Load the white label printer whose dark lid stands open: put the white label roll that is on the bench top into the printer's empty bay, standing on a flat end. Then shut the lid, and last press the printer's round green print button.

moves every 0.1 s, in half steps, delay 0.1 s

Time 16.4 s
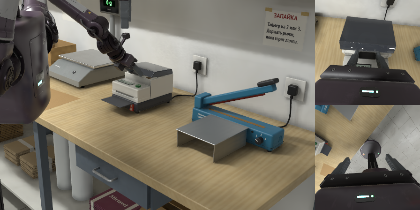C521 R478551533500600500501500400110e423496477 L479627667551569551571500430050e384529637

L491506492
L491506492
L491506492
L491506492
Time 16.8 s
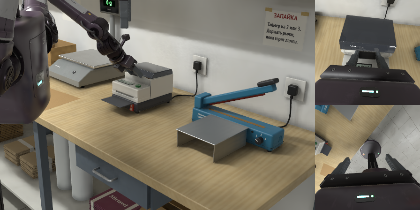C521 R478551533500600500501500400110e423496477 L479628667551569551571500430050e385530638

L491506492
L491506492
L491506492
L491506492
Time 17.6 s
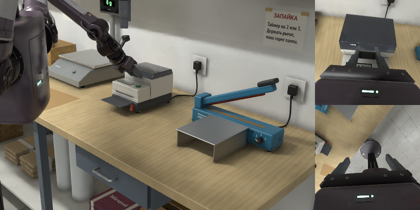C521 R478551532500600500501500400110e423496477 L479629667551569551571500430050e385530638

hold
hold
hold
hold
hold
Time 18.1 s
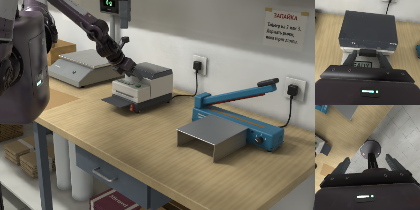C521 R478551532500600500501500400110e423496477 L478631666550571550571500430064e385530638

hold
hold
L500498500
hold
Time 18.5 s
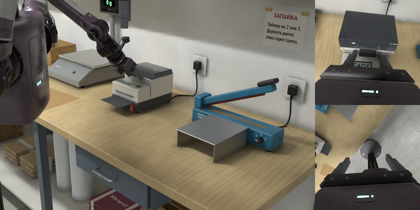C521 R478551532500600500501500400110e423496477 L478631667549571550571500430064e386531638

hold
hold
L493492491
L488486481497500502500
L486482473492500506500
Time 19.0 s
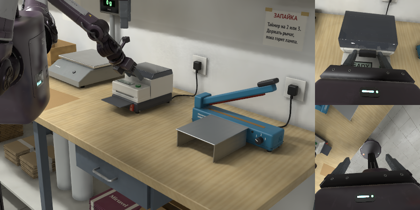C521 R478551533500600500501500400110e423496477 L477630666549571550571500430064e385530638

L490484465489500511460
L503490459485500517460
L515498455484500518460
L522506463482498516500
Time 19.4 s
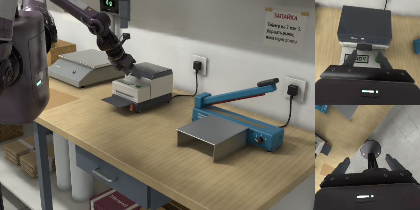C521 R478550532500600500501500400110e423496477 L477627658542580543571500430064e387531639

L522508470486500514500
L518506478490500510460
L512502483492500506462
L504500489495500504500
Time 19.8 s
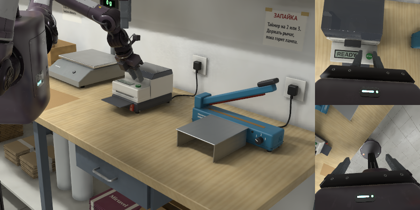C521 R478551533500600500501500400110e423496477 L482629652534588535571500430017e393537643

hold
hold
hold
hold
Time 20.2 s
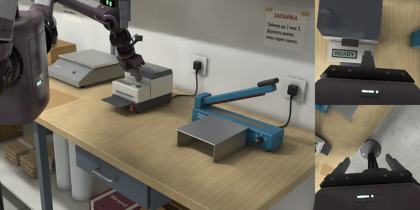C521 R478551532500600500501500400110e423496477 L483629652533588533571500430000e394537643

hold
L496506498
L496514498
L497518500
L499516498
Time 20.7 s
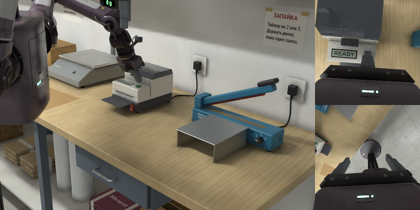C521 R478551532500600500501500400110e423496477 L482632652533588533571500430000e394538644

L498514497
L498510497
L498506497
L498504497500502500500
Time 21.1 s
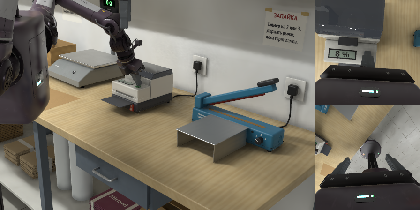C521 R478550532500600500501500400110e423496477 L482634652533588534571500430000e395539644

hold
hold
L496492498
L495476497498500501540
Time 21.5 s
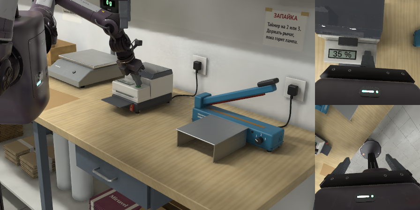C521 R478551532500600500501500400110e423496477 L482634652533588534571500429000e394539644

L492450493500500500540
L487432487502500499540e478466482
L476420476506500495540
L467418465508500491540
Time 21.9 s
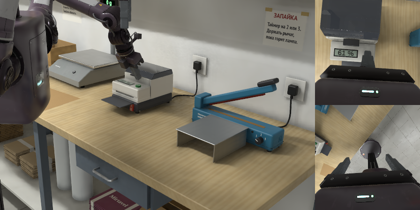C521 R478551533500600500501500400110e423496477 L481623650534588534571500429000e389531640

L462430461508500491540
L463446463506500495540
L471464472505500496540e469500489
L481476482503500498540e477518503
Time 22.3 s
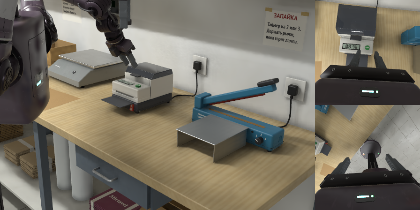C521 R478550532500600500501500400110e423496477 L473609642539584539571500429055e378527634

L490488490502500499540e489516506
L496496495500500500533
hold
hold
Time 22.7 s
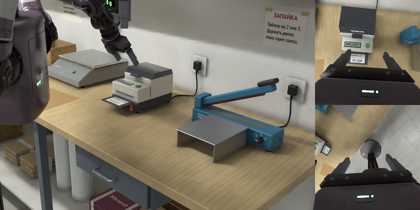C521 R478551533500600500501500400110e423496477 L471607641539583540571500429110e377529635

hold
hold
L496498498
hold
